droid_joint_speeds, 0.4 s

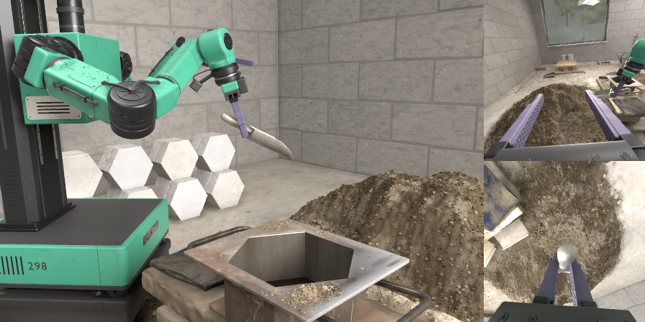R joints 62 22 -57 111 59 -103 65, 487 -3 483, 25 18 -95, -15 98 15, 17. L joints -17 51 57 124 112 -66 152, 454 340 662, 77 -61 -17, -62 -79 0, 80. Torso joints 245. Camera 580 -1072 633, -9 97 -21, 100 9 -3

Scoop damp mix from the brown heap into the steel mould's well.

[0.21, -0.22, -0.15, -0.26, 0.09, 0.04, 0.19, 1.00, 0.00, 0.00, 0.00, 0.00, 0.00, 0.00, 0.00, 0.00, -0.001]
